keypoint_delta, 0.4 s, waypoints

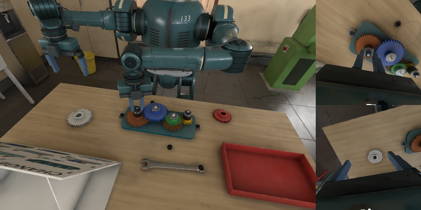R -325 320 514, 0 100 0, 99 0 -15, 110. L -69 422 423, 0 100 0, 98 0 19, 25. Base. Camera 502, 2 69 72, 100 -3 0

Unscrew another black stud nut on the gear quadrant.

R500500500 L499500501493500464509500535 B499500500
